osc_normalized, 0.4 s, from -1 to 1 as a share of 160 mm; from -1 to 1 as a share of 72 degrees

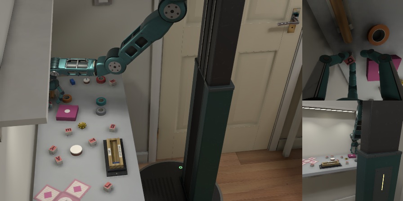R 590 -168 25, 0 0 -100, -69 72 0, 31, tips 0 -21 153, 28 16 152, -17 10 153. Base. Camera 422 1397 1258, -15 -77 -62, -99 17 3

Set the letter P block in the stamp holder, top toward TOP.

[-0.034, 0.018, 0.172, -0.001, -0.015, -0.004, 0.78, 0.000, 0.000, 0.000, 0.000, 0.000, 0.000, 0.000, 0.000, 0.000, 0.000, 0.000, 0.000]
